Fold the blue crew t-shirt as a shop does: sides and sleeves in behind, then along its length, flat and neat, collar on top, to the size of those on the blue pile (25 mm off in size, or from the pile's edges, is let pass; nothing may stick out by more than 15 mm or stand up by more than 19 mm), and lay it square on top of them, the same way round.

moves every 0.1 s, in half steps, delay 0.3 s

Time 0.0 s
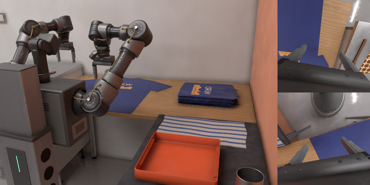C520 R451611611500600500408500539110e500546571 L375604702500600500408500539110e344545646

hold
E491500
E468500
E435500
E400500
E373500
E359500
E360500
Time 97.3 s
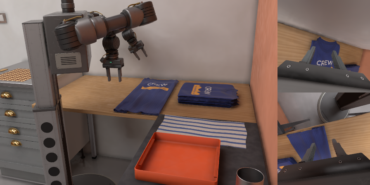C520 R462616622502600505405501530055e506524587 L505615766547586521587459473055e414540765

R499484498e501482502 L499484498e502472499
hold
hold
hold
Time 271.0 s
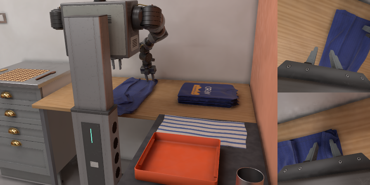C520 R517660755516595528594495466035e529559689 L456630739503599510596500472039e399537735

R505502498501500502496
R505502498
R505502498501500502495
R508502499500500500500
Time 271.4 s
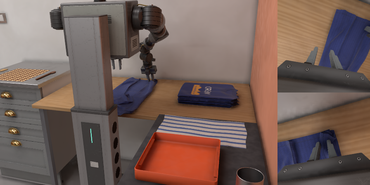C520 R518660755516595528594494466022e530559689 L456630739503599510596500472039e399537735

R506502499500500500493
R505502498
R505502498500500500495
R506502499
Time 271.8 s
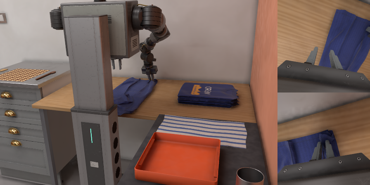C520 R520660754516594529594495466007e532559689 L456630739503599510596500472039e399537735

R506502499
hold
hold
R502502499
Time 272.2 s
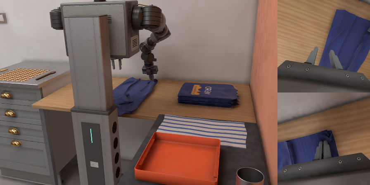C520 R520660754516594529594495466002e533559689 L456630739503599510596500472039e399537735

hold
R502500499
R502496499
R502488499501500502500
R504478498502500504500
R505472498502500505500
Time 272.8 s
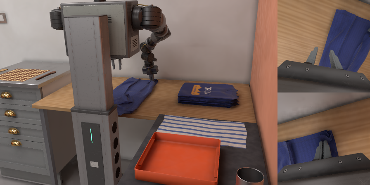C520 R521660754516594529594495466002e534559689 L456630739503599510596500472039e399537735

R505466498502500505500
R507462497501500508500
R510462493502500510500
R516464491504500509500
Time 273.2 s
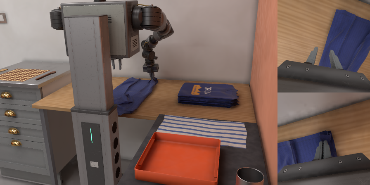C520 R522655753513594530594498466002e538555689 L456630739503599510596500472039e399537735

R523468488505500511500
R525470487504500514500
R528474484504500514500
R528478484503498512500
